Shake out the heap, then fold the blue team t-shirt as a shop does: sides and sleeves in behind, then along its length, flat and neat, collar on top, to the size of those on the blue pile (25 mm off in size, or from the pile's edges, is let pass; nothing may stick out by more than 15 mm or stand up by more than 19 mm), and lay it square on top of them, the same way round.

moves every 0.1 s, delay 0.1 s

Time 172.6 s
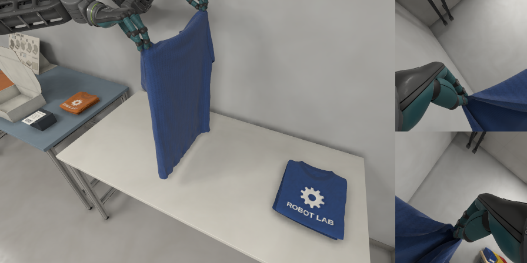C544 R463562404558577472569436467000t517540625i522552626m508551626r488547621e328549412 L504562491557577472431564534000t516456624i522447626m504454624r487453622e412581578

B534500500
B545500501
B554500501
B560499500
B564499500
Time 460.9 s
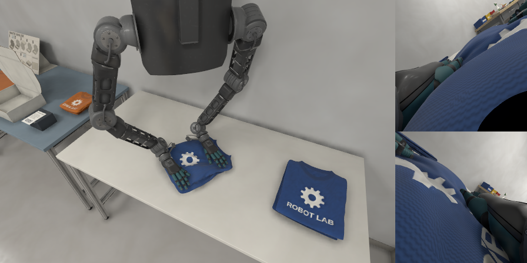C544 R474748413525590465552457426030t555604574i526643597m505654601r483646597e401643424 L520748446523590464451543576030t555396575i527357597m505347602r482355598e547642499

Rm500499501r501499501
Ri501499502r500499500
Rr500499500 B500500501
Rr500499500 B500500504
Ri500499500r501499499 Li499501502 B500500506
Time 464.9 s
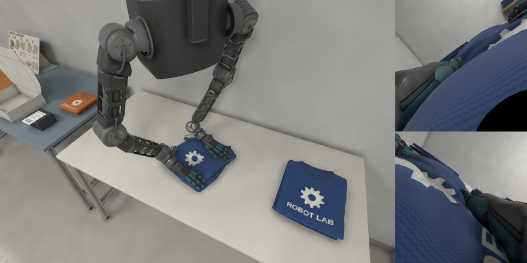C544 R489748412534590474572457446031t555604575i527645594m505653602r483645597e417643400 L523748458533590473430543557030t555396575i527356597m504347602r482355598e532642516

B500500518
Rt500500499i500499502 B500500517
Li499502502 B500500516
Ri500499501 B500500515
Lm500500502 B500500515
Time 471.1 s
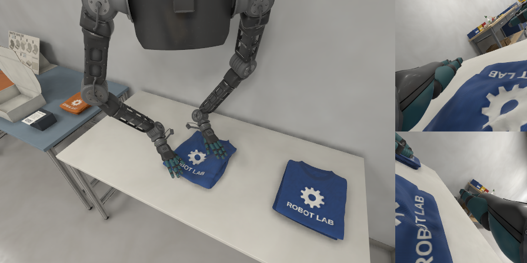C544 R465724416518590461538457418029t555604574i527641600m505653602r482645598e395619442 L517724441517590461465543583029t555396575i527357597m504347602r482355598e554619486

B500500447
B500500456
B500500466
B500500477
B500500488
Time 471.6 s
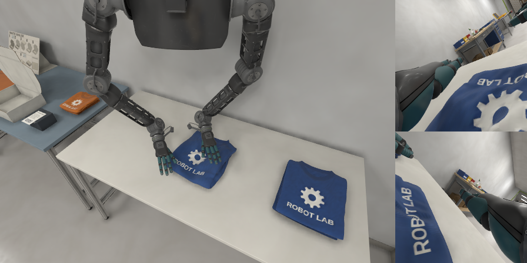C544 R458724420511590459524457413029t555604574i527641600m505653602r482645598e393619455 L513724436510590458479543588029t555396575i527357597m504347602r482355598e556619475

B501503497
B505512501
B509524501
B513536500
R503500499 B518546500
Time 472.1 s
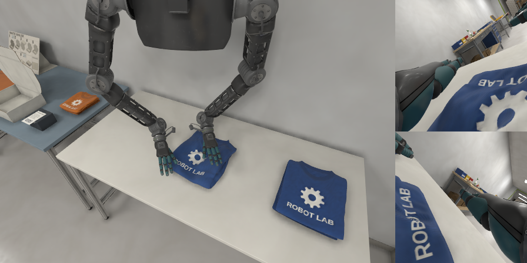C544 R464724417511590458523457413029t555604574i527641600m505653602r482645598e402619452 L519724432509590458480543588029t555396575i527357597m504347602r482355598e565619471

B521553500
B522558500
B523560500
B523560500
B522558500
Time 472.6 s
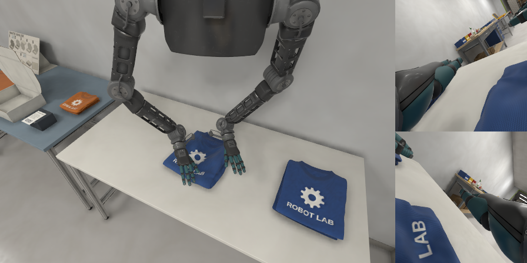C544 R489724405511590459523457413029t555604574i527641600m505653602r482645598e425619440 L544724420509590458480543588029t555396575i527357597m504347602r482355598e588619459

B520552500
B517544500
B513534500
B509523500
B504511500
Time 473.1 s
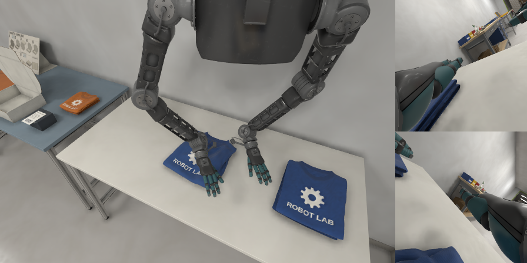C544 R516724391511590459523457413029t555604574i527642600m505653602r482645598e452619427 L571724407509590458480543588029t555396575i527357597m504347602r482355598e615619446

hold
R498500502
hold
hold
hold
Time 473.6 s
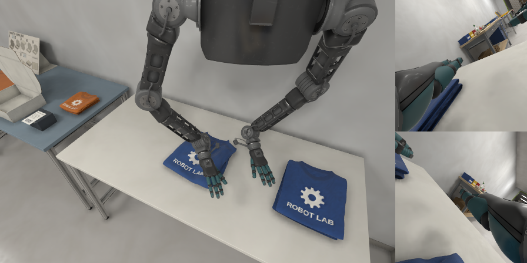C544 R517724391511590459523457413029t555604574i527642599m505653602r482645598e452619427 L572724407509590458480543588029t555396575i527357597m504347602r482355598e616619446

hold
R501499500502499501500 L500499502502499501500
R503497500503497503500 L499497504504497503500
R504497499504496504500 L499496506504496504500
R505496500505496504500 L499496506505496504500
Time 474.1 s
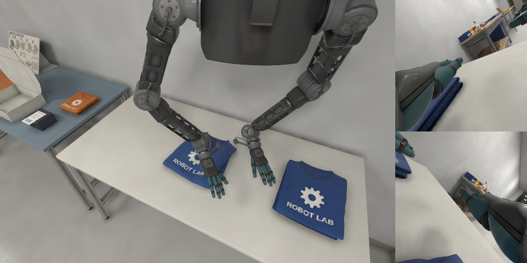C544 R518723391509592462527460412029t555604574i527642599m505653602r482645598e451619427 L572723408508592462476539589029t555396575i527357597m504347602r482355598e617618447

R505496500506496504500 L499497507506496504500
R505496500506496505500 L499496507506495505500
R505495499506495505500 L498495508506495505500
R506494500507494505500 L499495508507495505500
R506494500507494506500 L499495509507495506500
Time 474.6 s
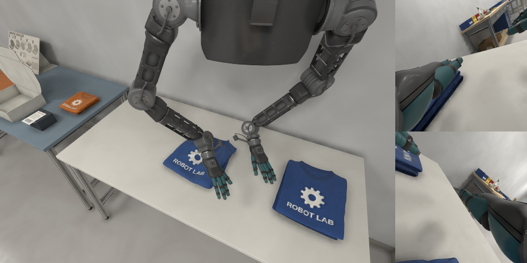C544 R520721392504596472537473411029t555604574i527642599m505653602r482645598e447617425 L571721412503596472466527590029t555396575i527357597m504347602r482355598e621616451

R507494499508494506500 L499495509508494506500
R507495500508494506500 L499494510508494506500
R507495500508494507500 L498494510508493507500
R508494500508493507500 L499494511508493507500
R509494500509493507500 L499494510509493507500
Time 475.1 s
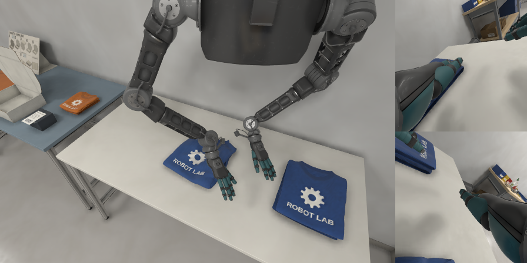C544 R524718392493599488550493414029t555604574i527642599m505653602r482645598e444615420 L569718419492599488452507587029t555396575i527357597m504347602r482355598e627611457

R508494500509493507500 L498494511509493507500
R509494500509493507500 L498494511509493507500
R508494500509493508500 L499494512510493507500
R508494499510493508500e507499479 L499495511510493508500
R509494499510493508500e508499477 L499495512509493508500
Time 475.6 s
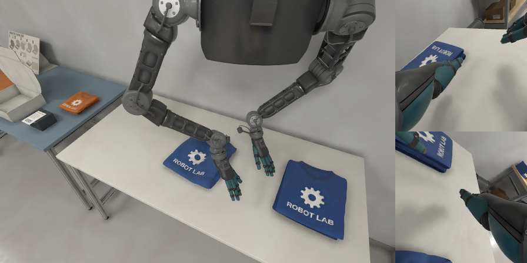C544 R527716393481598501559513420029t555604574i527642599m505653602r482645598e446615414 L568715425481598502442487581029t555396575i527357597m504347602r482355598e631608460

R508494500509493507500 L498494511508493507500
R505496501506495504500 L499496507506496504500
hold
hold
hold
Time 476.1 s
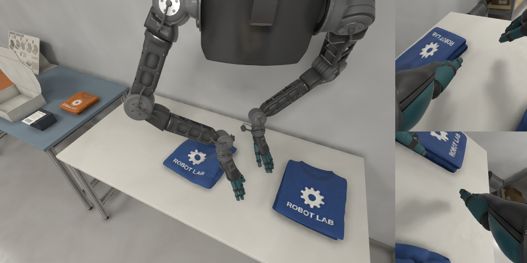C544 R530713393473596510564526428029t555604574i527642599m505653602r482645598e449614406 L567713429472596510438474574029t555396575i527357597m504347602r482355598e634605462

R500500500
L500500500
hold
R499500501
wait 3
R504498500504497504500 L500498505504497503500
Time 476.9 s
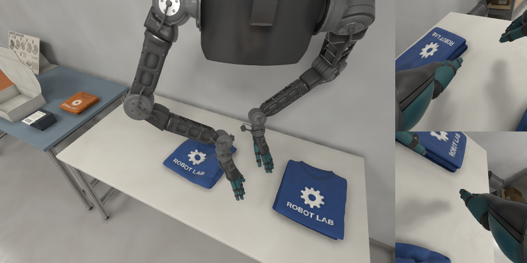C544 R529713393473596510564526428029t555604574i527642599m505653602r482645598e448614407 L567713429472596510438474574029t555396575i527357597m504347602r482355598e634605462

R507496500507494507500 L499496510508494506500
R510494499509493507500 L500495511509492507500
R508494500509493507500 L499495511509493507500
R508494500509493507500 L498495511509493507500
R509495500508494507500 L499495511509493507500
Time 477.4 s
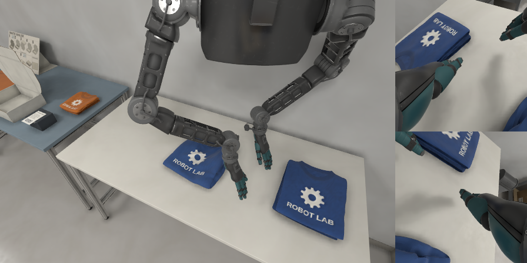C544 R532711394461590519567542439029t555604574i527642599m505653602r482645598e456615399 L566711434461590519434458562029t555396575i527357597m504347602r482355598e637602464

R508495500508494507500 L499495511508494507500
R507496501508494507500i500501498 L499495510508494506500
R507496500508494506500 L499496510508494506500e509496497
R506496500507495505500i500502497 L499497509507495506500
R506496500506495505500i500503497 L499497508506495505500
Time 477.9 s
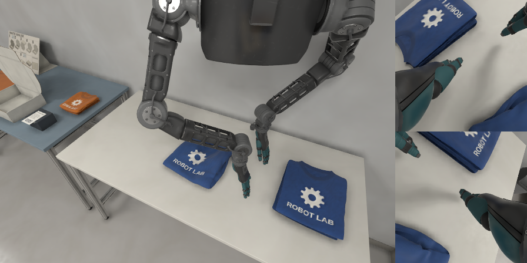C544 R536709394449582526567557452029t555604574i526641600m505653602r482645598e463615395 L565708439449582526433443548029t555396575i527357597m504347602r482355598e641600464

R505497501506495505500 L498496509506495505500
R505497501506496505500i500503497 L499497508506496505500
R505497500505496505500i500502497 L500497506506496504500
R505497500505496504500 L499497506505496504500
R504497501504497503500 L499498506504497503500
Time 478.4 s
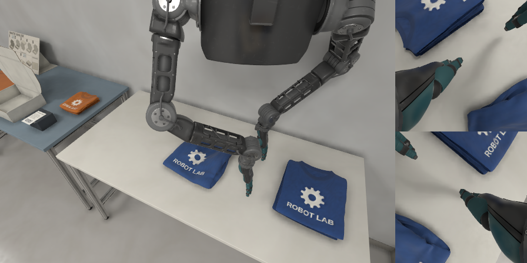C544 R539706395438573530565568466030t555604574i526643598m505653602r482645598e472615391 L564706444439573530435432534029t555396575i527357597m504347602r482355598e644598463

Ri500501498 L500499504
L500499501501500501500
Ri500501498
Ri501502497 L500500500500500500500
R500500500501500500500
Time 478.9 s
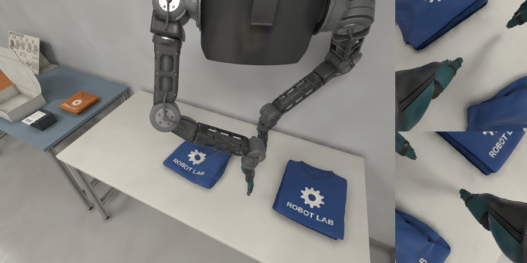C544 R539706395436571530564570469029t555604574i526641600m505653602r482645598e473615391 L564706445436571531436429531029t555396575i527357597m504347602r482355598e645598463

Lt511508504i499504505m500502502
Lt523533520i497513514m500512511r501505506
Lt514562538i496528523m500528519r503516514
Lt479584544i496530520m500534518r504523517
Lt441584529m500531511r504529516
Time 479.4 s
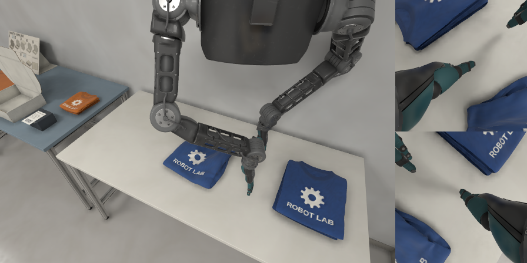C544 R539706395436571531564571469029t555604574i527641600m505653602r482645598e473615391 L564706445436571531436429531053t576441604i523378616m504368618r484366608e645598463

Lt450554511i499510504m500519504r502521510
Lt469528498r501513505
Lt488510497
Ri499500500
Rt511492504i499495505m500498502
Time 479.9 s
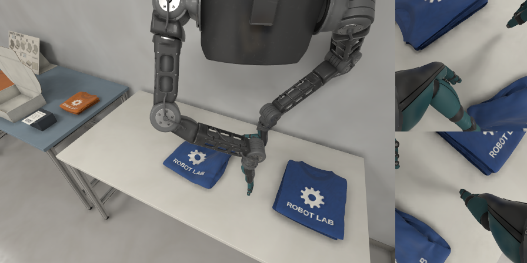C544 R539706395436571531564571469029t555604574i527641600m505653602r482645598e473615391 L564706445436571531436429531096t517512623i521398626m504393625r487393621e645598463

Rt523467520i497485513m500488510r501494506
Rt514438538i496479516m499472519r503483514 Lt499500500
Rt479416544i496474515m499467518r504474518
Rt441416529m500472511r504472516
Rt450445511m500482505
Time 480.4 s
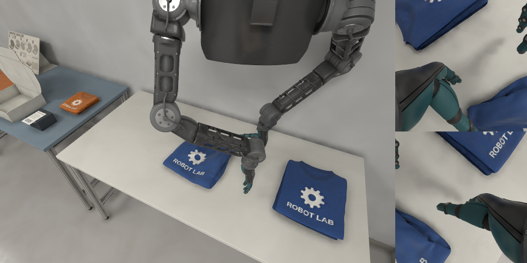C544 R539706395436571531564571469073t561529620i522612622m504621622r486623615e473615391 L564706445436571531436429531096t515512623i521399626m504393625r487393621e645598463

Rt468472498m500489502r501489505
Rt487490498
Rt494497499
hold
hold
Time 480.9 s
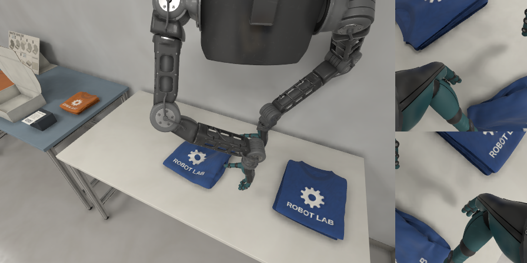C544 R539706395436571531564571469096t515488623i521606624m504607625r487607622e473615391 L564706445436571531436429531096t515512623i521399626m504393625r487393621e645598463

hold
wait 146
R497503502t500504501i500493502m500495500r500495500 L497503501t500492501i500501500m500505500r500505500
R494507504499500499500t500511501i500483502m500488500r500488500 L495507502t500483501i500509500m500513500r500513500
R491509505t500511501m500488500 L492509502499500499500m500513500r500512500
R491509505t499512500i500489500m500488500r500489499 L492509502t500487500i500507498m500512500r500512500
